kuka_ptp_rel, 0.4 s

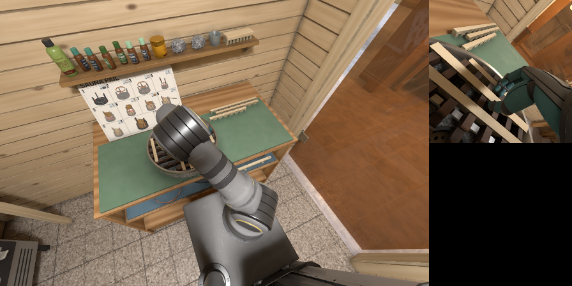R joints -44 39 -33 105 -21 53 120, 465 5 82, 2 -3 -100, 0 -100 3, 20, tips 13 22 105, 20 56 106, 5 55 105. Torso joints 521. Base. Head -22 56. Camera 5 133 720, 51 -21 -83, -37 -93 0

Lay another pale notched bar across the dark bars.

PTP_REL {A1 0.56, A2 -1.62, A3 -0.35, A4 0.23, A5 -0.57, A6 -0.07, A7 -1.87}
GRIP(19.8)
